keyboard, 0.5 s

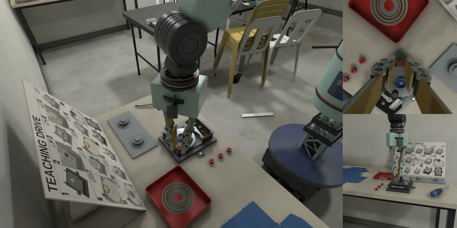R 12 505 404, 0 100 0, -93 0 38, 23. Base. Camera 1360, -2 68 73, 100 3 0

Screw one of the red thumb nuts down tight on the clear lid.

> q44
